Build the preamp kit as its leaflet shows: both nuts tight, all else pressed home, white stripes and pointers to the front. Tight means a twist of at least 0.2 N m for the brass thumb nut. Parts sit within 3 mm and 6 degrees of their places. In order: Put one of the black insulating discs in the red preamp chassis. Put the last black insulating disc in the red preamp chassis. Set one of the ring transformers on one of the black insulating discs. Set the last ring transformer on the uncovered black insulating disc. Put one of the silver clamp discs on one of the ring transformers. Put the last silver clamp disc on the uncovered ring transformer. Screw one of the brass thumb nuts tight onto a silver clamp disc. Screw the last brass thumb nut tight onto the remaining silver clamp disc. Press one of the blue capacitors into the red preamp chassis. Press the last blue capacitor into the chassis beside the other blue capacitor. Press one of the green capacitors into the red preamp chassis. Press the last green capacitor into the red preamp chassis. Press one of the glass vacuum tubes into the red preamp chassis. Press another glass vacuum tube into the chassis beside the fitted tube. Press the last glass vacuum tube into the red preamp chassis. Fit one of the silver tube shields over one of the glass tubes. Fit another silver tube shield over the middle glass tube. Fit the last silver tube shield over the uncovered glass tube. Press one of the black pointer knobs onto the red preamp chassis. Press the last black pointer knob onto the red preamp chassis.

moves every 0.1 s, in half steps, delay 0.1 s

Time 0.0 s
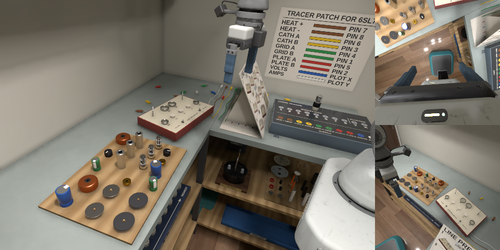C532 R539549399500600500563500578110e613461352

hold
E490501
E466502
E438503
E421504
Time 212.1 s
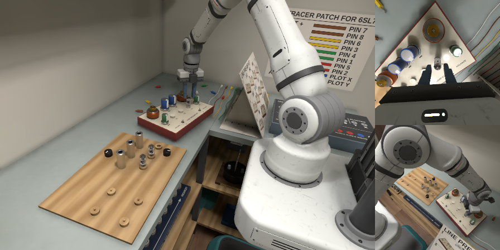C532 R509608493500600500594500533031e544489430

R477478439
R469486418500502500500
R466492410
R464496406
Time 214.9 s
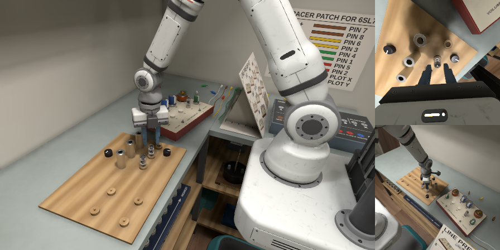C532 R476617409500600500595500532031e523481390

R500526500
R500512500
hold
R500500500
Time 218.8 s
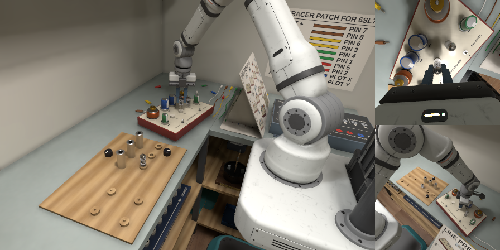C532 R500609480500600500600500505020e539487424

R501516499
R500518497
R499514499
R500508500
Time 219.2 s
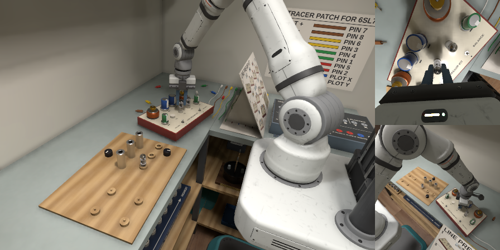C532 R500612480500600500600500505020e538488425

hold
hold
hold
R500508500
R500514500
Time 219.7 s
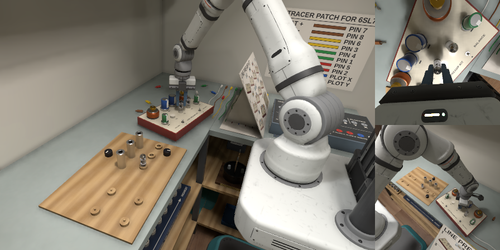C532 R500613480500600500600500505020e538489426

R500516500
R500520500500502500500
hold
hold
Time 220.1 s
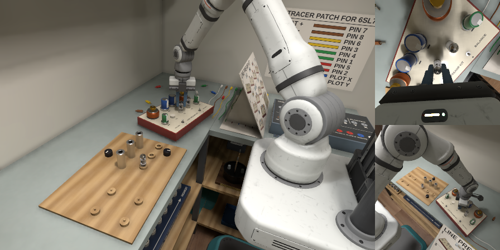C532 R500614480500600500600500504020e538489426

R500508500
R500498500
R500496500
hold
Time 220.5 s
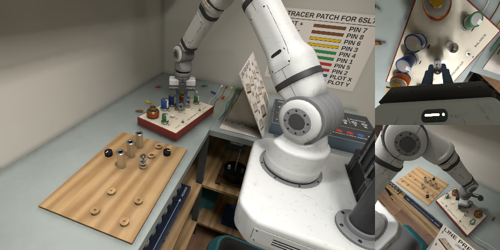C532 R500614480500600500600500504020e538489426

hold
R500496500500500500511
hold
hold
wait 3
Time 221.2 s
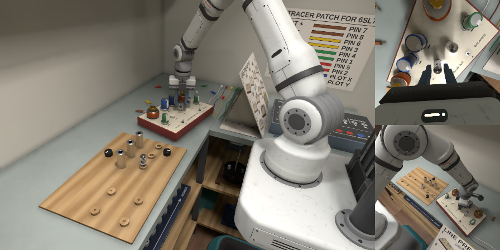C532 R500613480500600500600500504031e538489426

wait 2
R500484500
R500466500
R500456497
R498458490
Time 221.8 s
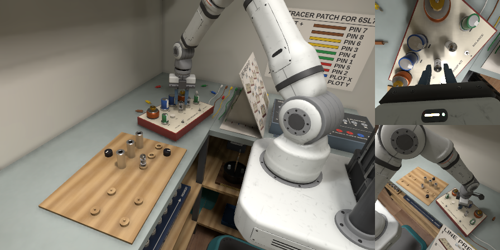C532 R500610480500600500600500504031e539487424

R490468467
R480478439
R472486418
R468492407
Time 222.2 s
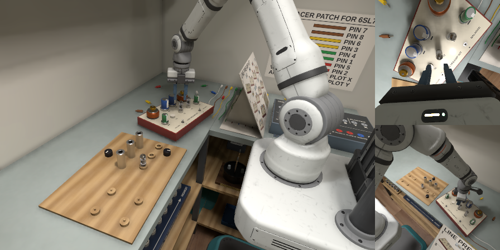C532 R498603473500600500600500504031e540482418

R468496404
R468498404
R470502402
R470504402
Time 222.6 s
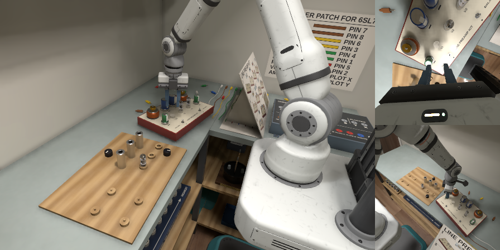C532 R491602452500600501600500504031e538477407

R468504404
R467504403
R467508403
R468510404497502500500
